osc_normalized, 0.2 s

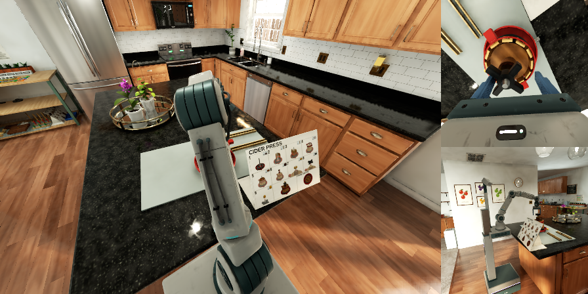R 562 -189 266, 0 0 -100, -81 59 0, 88. Base. Head -31 41. Camera -5 108 719, 65 -39 -65, -51 -86 0

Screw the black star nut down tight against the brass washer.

[0.000, 0.000, 0.000, 0.000, 0.000, 0.000, -0.59, 0.000, 0.000, 0.000, 0.000, 0.000]
